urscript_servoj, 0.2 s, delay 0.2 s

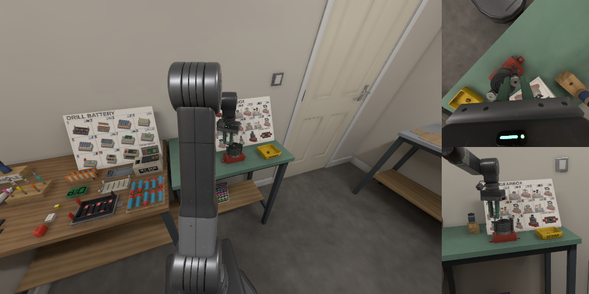R joints 18 32 72 0 75 -165, 537 -226 979, 0 0 -100, 55 83 0, 21. Torso joints 370. Base. Camera -84 -23 1427, 78 -21 -59, -26 -97 0
servoj([0.3169, 0.5600, 1.2639, -0.0034, 1.3166, -2.8721])
rq_move(206)
set_torso([0.370])
set_base([0.000, 0.000, 0.0000])

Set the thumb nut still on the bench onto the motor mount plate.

servoj([0.3178, 0.5703, 1.2810, -0.0034, 1.2889, -2.8727])
rq_move(255)
